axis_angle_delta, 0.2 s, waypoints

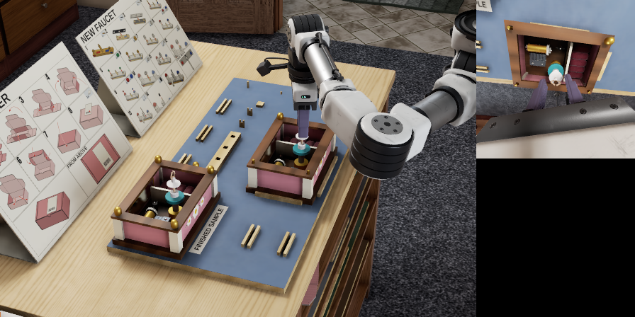R 570 113 138, 0 0 -100, 51 -86 0, 35. Base. Camera -72 1401 1060, 44 -69 -57, -86 -52 -2

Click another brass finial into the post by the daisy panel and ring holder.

position: 0.1 -4.3 3.8; rotation: -0.03 0.67 -0.74 0.9; gripper: 2.9
base: 0.1 0.0 0.0
